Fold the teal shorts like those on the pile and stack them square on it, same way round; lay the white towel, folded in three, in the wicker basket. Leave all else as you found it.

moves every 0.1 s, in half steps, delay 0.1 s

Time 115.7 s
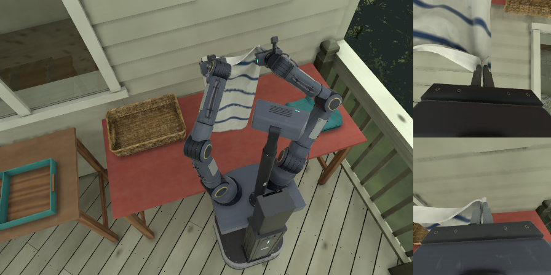C558 R543728508472537589595500530004e618757452 L484727490477557579404501471005e474736383

hold
hold
hold
hold
hold
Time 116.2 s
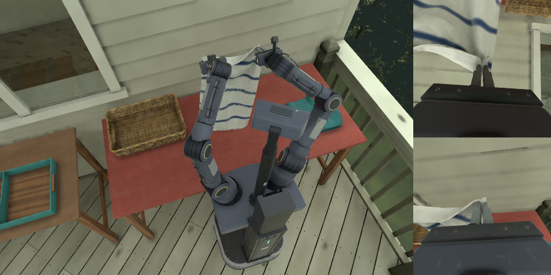C558 R543728508472537589595500530004e618757452 L484727490477557579404501471005e474736383

hold
hold
hold
hold
hold
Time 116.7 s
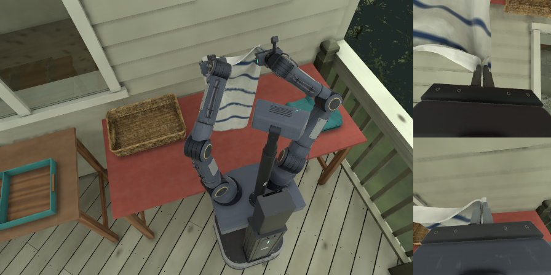C558 R543728508472537589595500530004e618757452 L484727490477557579404501471005e474736383

hold
hold
hold
hold
hold
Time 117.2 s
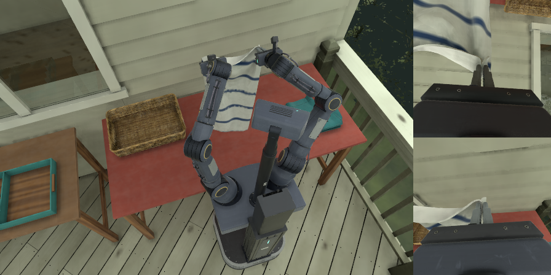C558 R543728508472537589595500530004e618757452 L484727490477557579404501471005e474736383

hold
hold
hold
hold
hold
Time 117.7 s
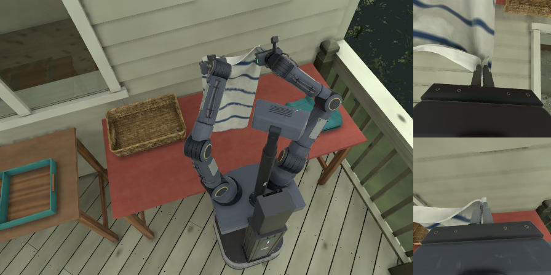C558 R543728508472537589595500530004e618757452 L484727490477557579404501471005e474736383

hold
hold
hold
hold
hold
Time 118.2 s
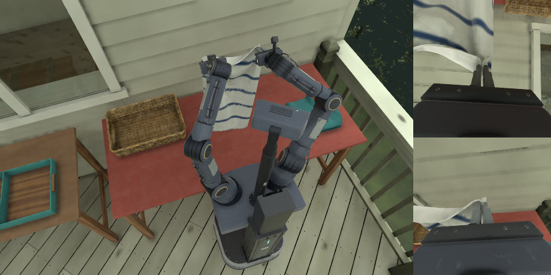C558 R543728508472537589595500530004e618757452 L484727490477557579404501471005e474736383

hold
hold
hold
hold
hold
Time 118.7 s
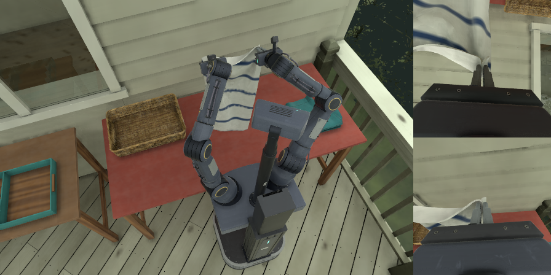C558 R543728508472537589595500530004e618757452 L484727490477557579404501471005e474736383

hold
hold
hold
hold
hold
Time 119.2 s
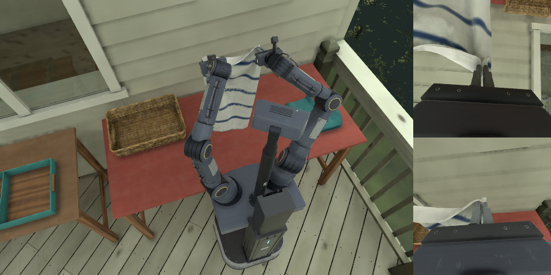C558 R543728508472537589595500530004e618757452 L484727490477557579404501471005e474736383

hold
hold
hold
hold
hold
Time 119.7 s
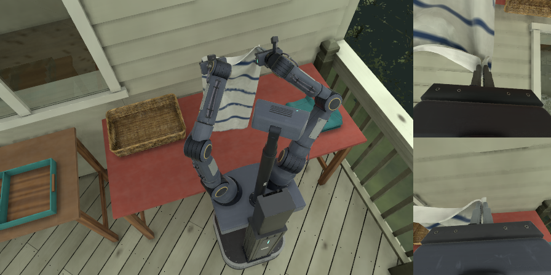C558 R543728508472537589595500530004e618757452 L484727490477557579404501471005e474736383

hold
hold
hold
hold
hold
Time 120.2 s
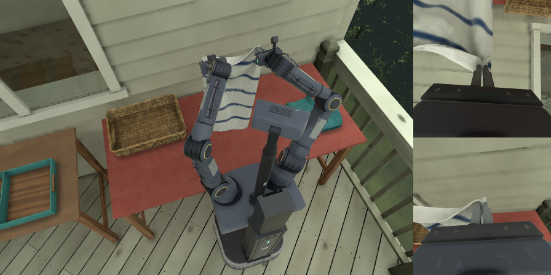C558 R543728508472537589595500530004e618757452 L484727490477557579404501471005e474736383

hold
hold
hold
hold
hold
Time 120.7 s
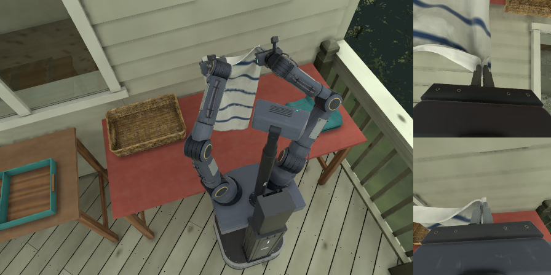C558 R543728508472537589595500530004e618757452 L484727490477557579404501471005e474736383

hold
hold
R497500504 L497500504
R494502514 L494502514503500501500
R489504526503500501500 L489504526505500502500
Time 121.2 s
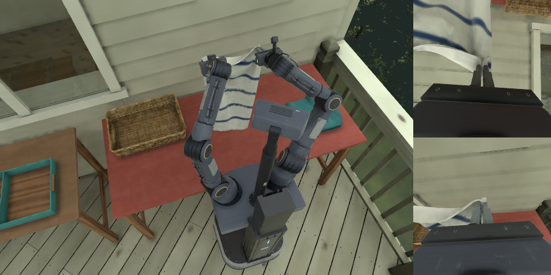C558 R543728509472537589595500530004e618757452 L484728491477557579404501471005e474736383

R487504536505500502500 L484504535508500503500
R482506543505500502500 L482506543510500502500
R480506549505500502500e485510523 L480506549511500503500
R479506551505500502500e483512527 L478506552511500503500
R480506553507500501500e483514527 L478506554511500503500
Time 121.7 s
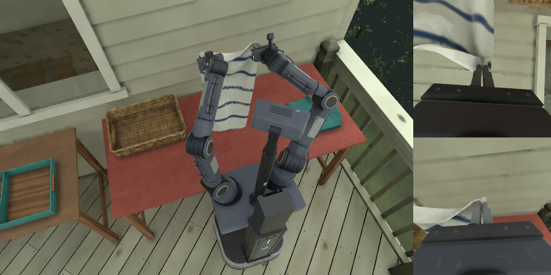C558 R539730519472534590596500529004e616758456 L480729501476551582404501471005e475736386

R480506553507498501500e483514527 L480508553511500503500
R480506553505498502500e481514528 L478508552511498503500
R481506550505500502500e480514526 L478506552511498503500
R481506550505500502500e477514525 L479506551511500503500
R479506551505500502500e475516526 L479506551511500503500
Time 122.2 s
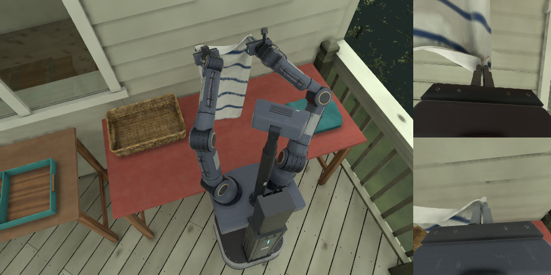C558 R535732533472530591596500529004e611761462 L475732516474544586404500471005e478737394

R480506553505500502500e475516526 L479506551511500503500
R479506551508500503500e475516526 L478506552511500503500
R479508551e474516527 L478506552511500503500
R479508551505500502500e471516526 L479506551510500502500
R480506553507500501500e468518526 L479506551511500503500
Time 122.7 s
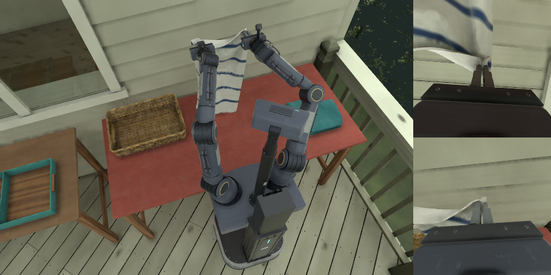C558 R529734549472525593596500529004e603766470 L469734531473535590404500471005e481739405

R480506553507500501500e467518524 L478508554509500504500
R481506550505500502500e466518522 L479506551511500503500
R481506550505500502500e464518521 L479506551511500503500
R481506550505500502500e463518519 L480506549511500503500
R482506548505500502500e465516518 L481504546510500502500
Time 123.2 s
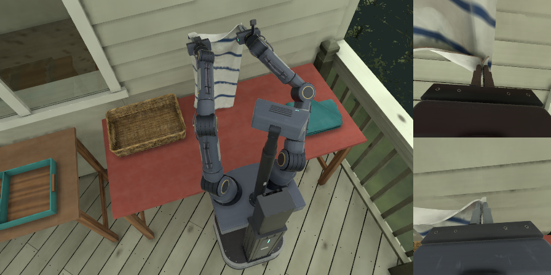C558 R525736563472521594596500528004e594770476 L464736546473526593404500472005e482744417

R485504540505500502500e467514515 L483504541508500503500
R488502529505500502500e474512511 L486504530506500503500
R491500518e480510508 L492502520505500502500
R497498506 L497498508
R500498500
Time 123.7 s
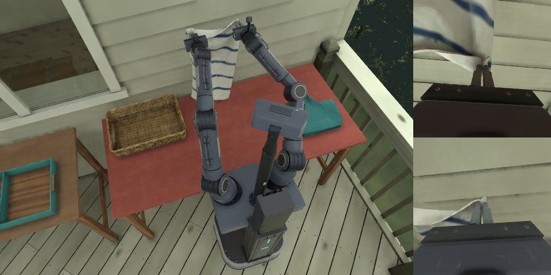C558 R521738573472518594596500528004e589772478 L461738555473521594404500472005e481748424

hold
hold
hold
L498498496
hold
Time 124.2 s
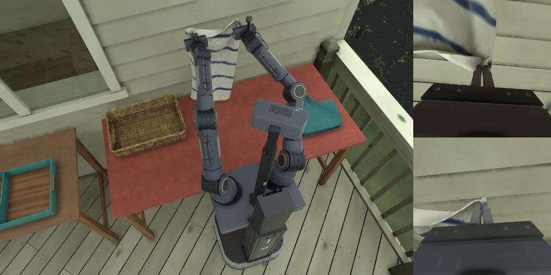C558 R521738573472517594596500528004e588772478 L461738555473521594404500472005e481748424

hold
hold
hold
hold
hold
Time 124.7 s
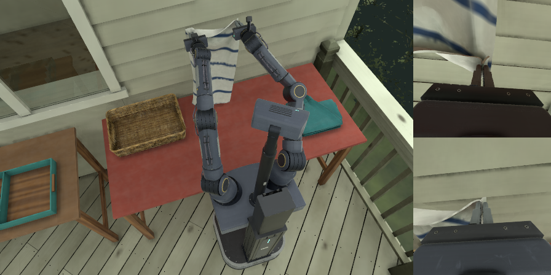C558 R521738573472517594596500528004e588772478 L461738555473521594404500472005e481748424

hold
hold
hold
hold
hold
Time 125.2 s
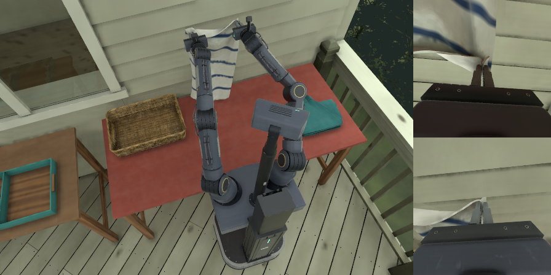C558 R521738573472517594596500528004e588772478 L461738555473521594404500472005e481748424

hold
hold
hold
hold
hold
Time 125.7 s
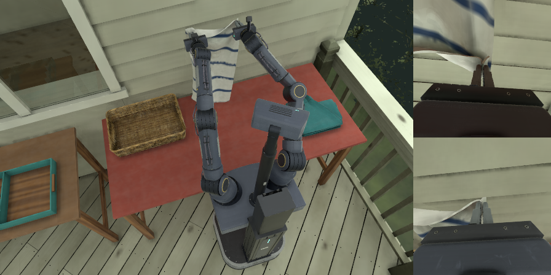C558 R521738573472517594596500528004e588772478 L461738555473521594404500472005e481748424

hold
hold
hold
hold
hold
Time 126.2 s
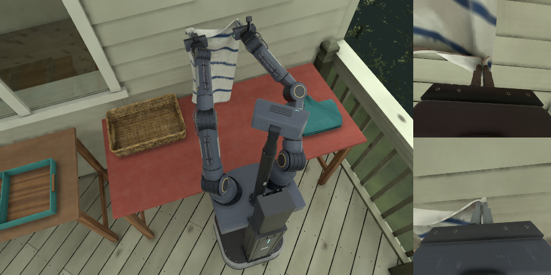C558 R521738573472517594596500528004e588772478 L461738555473521594404500472005e481748424

hold
hold
hold
hold
hold
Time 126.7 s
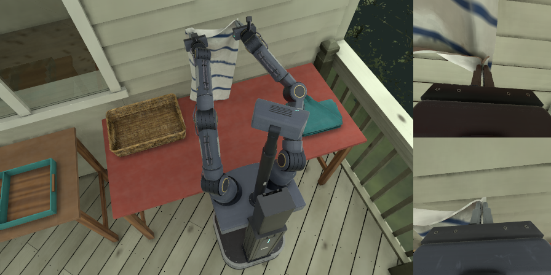C558 R521738573472517594596500528004e588772478 L461738555473521594404500472005e481748424

hold
hold
hold
hold
hold
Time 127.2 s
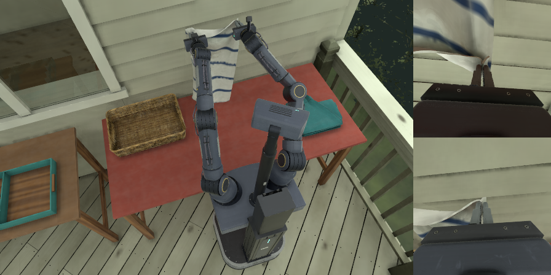C558 R521738573472517594596500528004e588772478 L461738555473521594404500472005e481748424

hold
hold
hold
hold
hold
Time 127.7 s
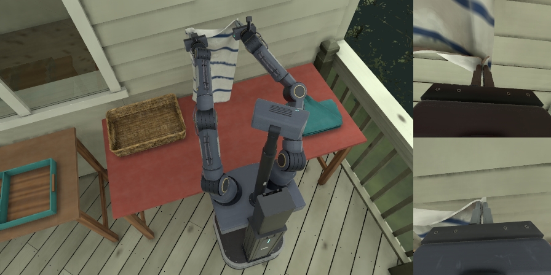C558 R521738573472517594596500528004e588772478 L461738555473521594404500472005e481748424

hold
hold
hold
hold
hold
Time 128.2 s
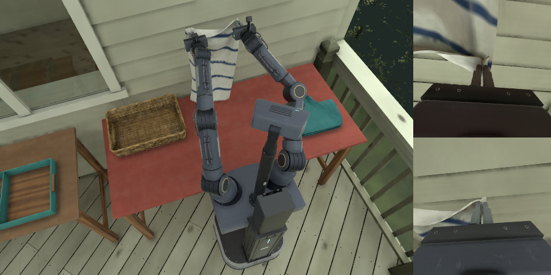C558 R521738573472517594596500528004e588772478 L461738555473521594404500472005e481748424

hold
hold
hold
hold
hold
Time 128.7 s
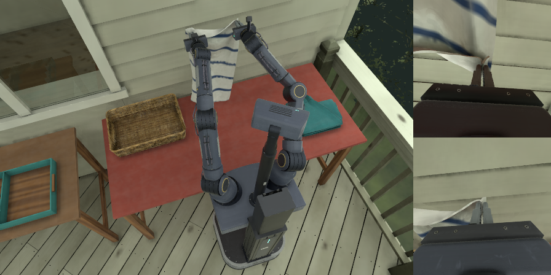C558 R521738573472517594596500528004e588772478 L461738555473521594404500472005e481748424

hold
R501508493499500498500 L501506493498498501500
R501520488496500497500 L502518487496498500500
R505536484492500497500 L504532482492500497500
R507544478489500497500 L505544479489500497500
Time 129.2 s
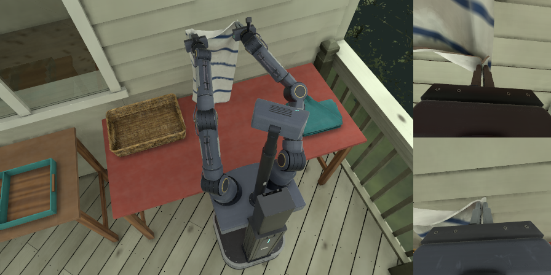C558 R521741572473519594596500528004e591773478 L461740554472523593404500471005e481747422

R509554473487500496500e529512503 L509554473487500496500
R508558467484498495500e531512504 L509558466487498496500
R511560460484498495500e535510502 L508558460487498496500
R513556455487500496500e537506497 L512554458487500496500
R514554452487500496500 L514554452486500494500
